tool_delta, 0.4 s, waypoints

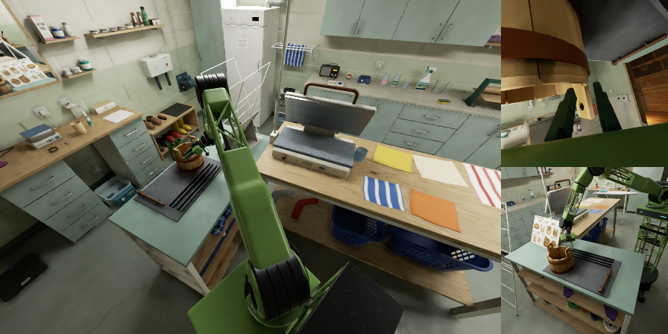R -443 802 935, -81 55 -20, 24 0 -97, 30. Base. Camera 952, 0 70 72, 100 0 0

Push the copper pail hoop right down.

R517500510500500500500 B500500500
